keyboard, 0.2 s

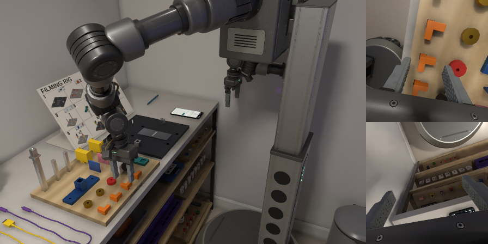R 234 606 1334, 0 100 0, -51 0 -86, 110. L -214 635 788, 3 100 -8, -91 6 42, 53. Base. Camera 703, -1 48 88, 100 2 0

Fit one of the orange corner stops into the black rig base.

L> f13 i1
